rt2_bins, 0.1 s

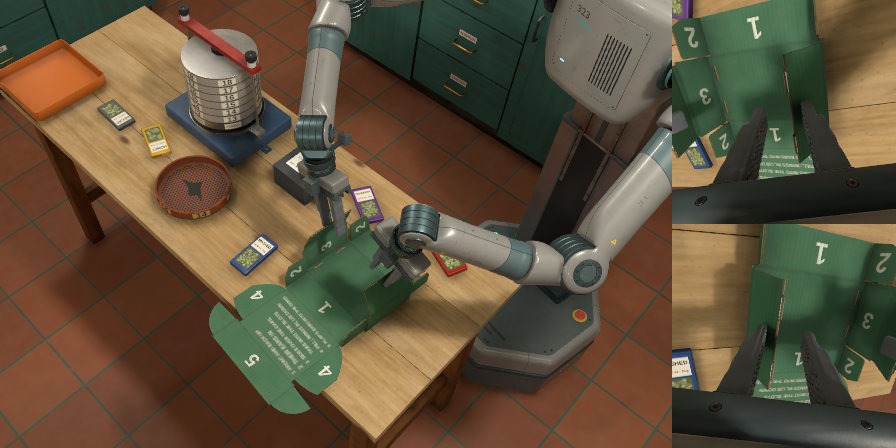R 677 -161 149, -2 28 -96, -9 96 28, 40. L 663 8 149, 3 -27 -96, -8 96 -27, 40. Base. Camera 1241 589 1420, -36 -47 -80, -81 58 2

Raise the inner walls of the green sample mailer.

0 129 115 131 128 128 128 168 127 140 131 128 128 128 170 128 128 128
